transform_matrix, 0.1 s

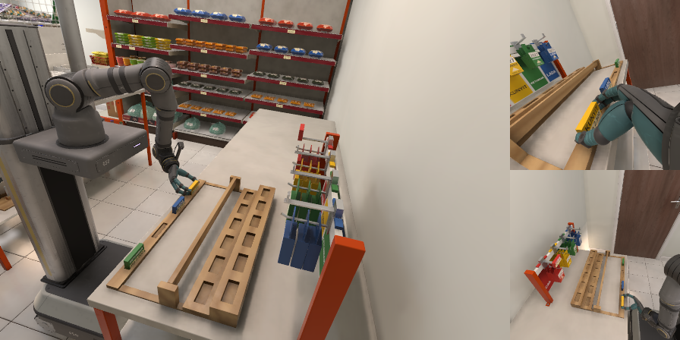R 427 61 807, 93 0 -37, 0 -100 0, 55, tips 13 6 104, 18 74 106, 3 74 105. Base. Camera 767 -629 1313, -15 86 -48, 97 23 11
matrix: 0.371 0.001 0.929 0.427 0.000 -1.000 0.001 0.061 0.929 -0.001 -0.371 0.807; gripper: 0.055; thumb: 0.013 0.006 0.104; index: 0.018 0.074 0.106; middle: 0.003 0.074 0.105
base: 0.000 0.000 0.000

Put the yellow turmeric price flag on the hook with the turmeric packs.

matrix: 0.371 0.001 0.929 0.428 0.000 -1.000 0.001 0.061 0.929 -0.001 -0.371 0.831; gripper: 0.041; thumb: 0.014 0.021 0.104; index: 0.018 0.065 0.105; middle: 0.003 0.069 0.104
